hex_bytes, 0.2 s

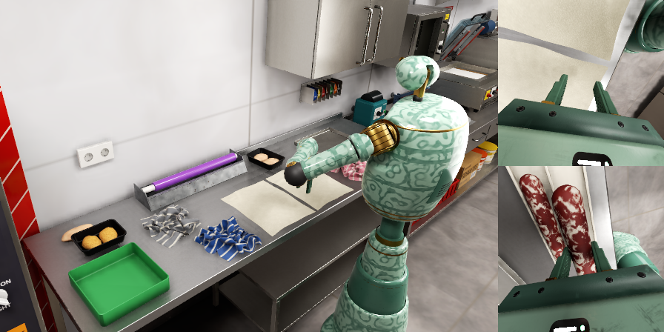R 876 1004 2151, 0 100 -1, 61 0 -79, 37. L 278 1004 1628, 0 100 0, 67 0 -74, 49. Base. Camera 1105, 1 48 88, 100 -3 0

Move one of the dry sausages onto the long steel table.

6C88037CE8028097E5AFD8008008008008008008D0800800800
